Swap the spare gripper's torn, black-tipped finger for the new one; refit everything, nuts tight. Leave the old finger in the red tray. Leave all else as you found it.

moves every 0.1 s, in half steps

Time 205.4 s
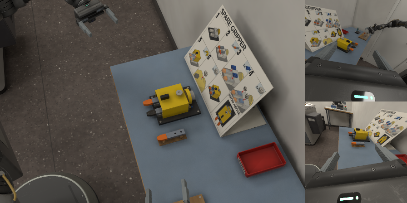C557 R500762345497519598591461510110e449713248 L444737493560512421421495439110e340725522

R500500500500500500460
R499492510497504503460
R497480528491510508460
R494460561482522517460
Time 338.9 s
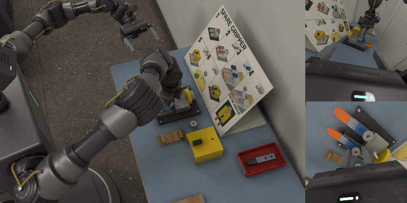C557 R506782432500600500540500592031e484689376 L483767496551512415415495448110e383755535

hold
hold
hold
hold
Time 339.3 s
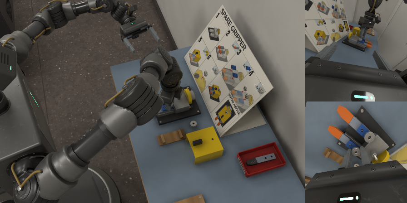C557 R505783432500600500537500593024e484688376 L483767496551512415415495448110e383755535

hold
hold
R500498500500530500500
R500500500500578500500
R500500500500616500500
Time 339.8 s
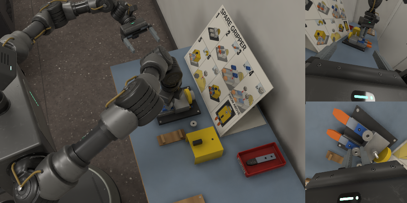C557 R505783432500600500555500583024e485690376 L483767496551512415415495448110e383755535

R500500500500630500500
R500500500500632500500
R500500500500632500500
R500500500500632500500e511522496
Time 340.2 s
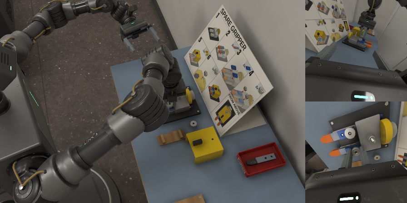C557 R505783432500600500599500512024e488695374 L483767496551512415415495448110e383755535

R500500500500634500500e507514497
R502500500500632500500e502504498
R502500500500632500500e500500500
R502500500500634500500e498496500
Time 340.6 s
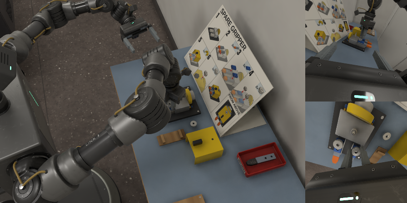C557 R505783432500600500573500432024e489697374 L483767496551512415415495448110e383755535

R502500500500634500500e500500500
R502500500500634500500e498496500
R502500500500632500500
R502500500500634500500e502506500
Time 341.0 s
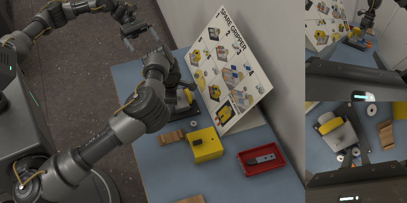C557 R505783432500600500493500400024e489697374 L483767496551512415415495448110e383755535

R502500500500632500500e498496500
R502500500500632500500e498496500
R502500500500634500500e500500500
R502500500500634500500e498496500
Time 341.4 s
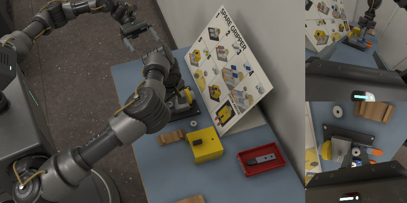C557 R505783432500600500419500441024e489697374 L483767496551512415415495448110e383755535

R502500500500632500500e498496500
R500500498500634500500e502504498
R500500498500632500500e502502498
R500500498500634500500e500500500
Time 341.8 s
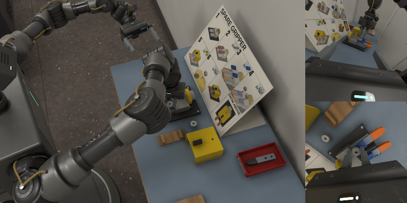C557 R505783432500600500403500525024e489697374 L483767496551512415415495448110e383755535

R500500500500632500500e500500500
R500500500500604500500
R500498500500556500500
hold
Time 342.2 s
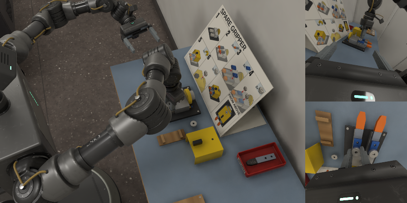C557 R505783432500600500440500580024e490698374 L483767496551512415415495448110e383755535

hold
hold
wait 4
R500496500500500500515
R500496500500500500508
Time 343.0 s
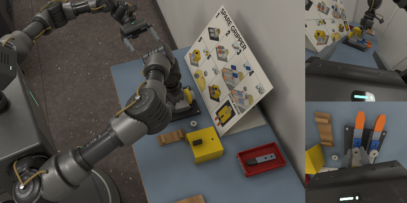C557 R505783432500600500440500580024e490698374 L483767496551512415415495448110e383755535

hold
hold
hold
hold
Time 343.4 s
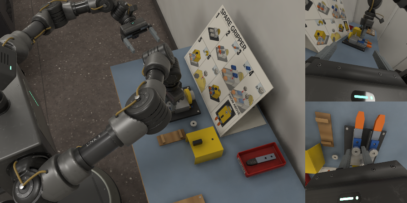C557 R506782432500600500440500580032e490698374 L483767496551512415415495448110e383755535

R500502500500490500500
R500500500500448500500
R498500500500402500500e487476501
R498498500500374500500
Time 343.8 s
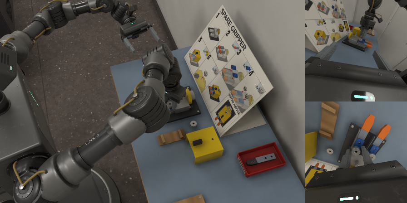C557 R505783432500600500413500549032e489696374 L483767496551512415415495448110e383755535

R498500498500368500500
R500500500500368500500e482468506
R502500500500366500500
R500498500500368500500e487480505
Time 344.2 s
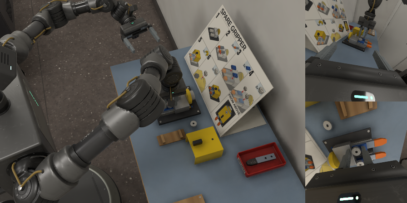C557 R506782432500600500407500464032e485690376 L483767496551512415415495448110e383755535

R500498500500370500500e496494499
R500500498500368500500e500500498
R500500498500368500500e500498500
R500500500500368500500e500500498
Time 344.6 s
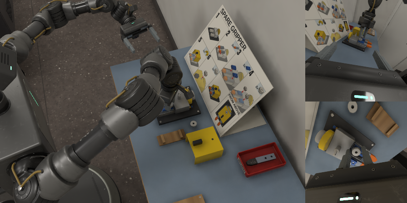C557 R506782432500600500467500406032e485689376 L483767496551512415415495448110e383755535

R500500502500366500500e500502498
R500500502500366500500e500502498
R500500500500368500500e500500498
R500500498500368500500e498496498
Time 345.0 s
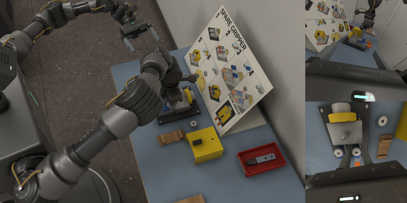C557 R505782432500600500552500414032e485690376 L483767496551512415415495448110e383755535

R500500498500368500500e500500498
R498500500500366500500e498498498
R500500502502368500500e500498498
R500500500500368500500e498496498
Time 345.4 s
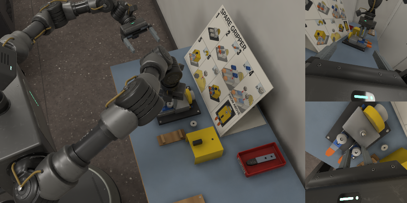C557 R505783432500600500599500485032e484689376 L483767496551512415415495448110e383755535

R500498500500366500500e500500498
R500498498500368500500e500502498
R500500500500368500500e500500498
R500500500500368500500e498496500
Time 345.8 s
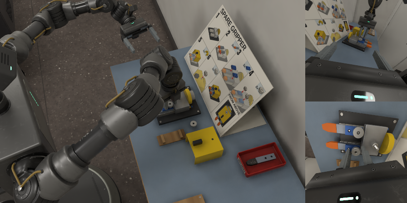C557 R505783432500600500574500567032e484689376 L483767496551512415415495448110e383755535

R500500500500378500468
R500500500500420500500
hold
hold
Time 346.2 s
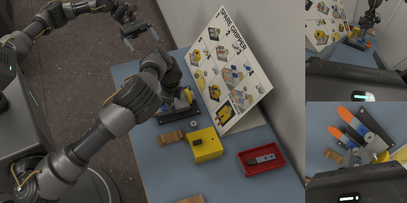C557 R505783432500600500536500593023e483688376 L483767495551512415415495448110e383755535

R500498500502512500500
R500500500502554500500
R500500500500598500500
R500500500500626500500
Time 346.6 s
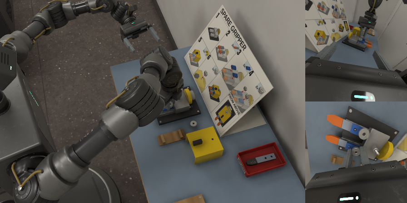C557 R505783432500600500571500571023e485690376 L483767496551512415415495448110e383755535

R500500500500632500500
R500500502500634500500
R500500500502632500500
R500500500502634500500e513524495
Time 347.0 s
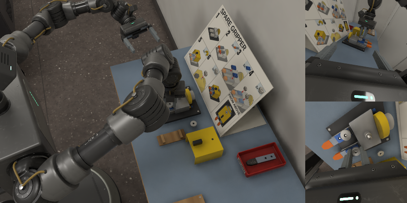C557 R505783432500600500600500490023e488695374 L483767496551512415415495448110e383755535

R500500500500632500500e507512497
R500500500500634500500e500502500
R500500500500632500500
R500500500500632500500e500502500
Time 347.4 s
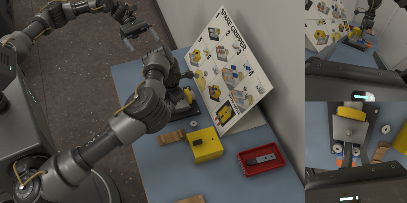C557 R505783432500600500556500417023e489697374 L483767496551512415415495448110e383755535

R500500500500634500500e500498500
R500500500500634500500e498496502
R502500500500634500500e500500500
R500500500500632500500e498498500
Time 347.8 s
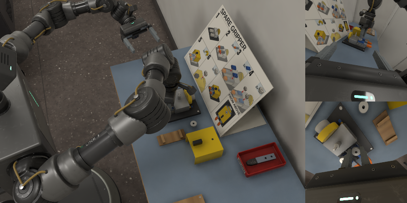C557 R505783432500600500472500404023e489697374 L483767496551512415415495448110e383755535

R500500500500632500500e500498500
R500500500500632500500e500500500
R500500500500634500500e500498500
R500500500500632500500e500502498
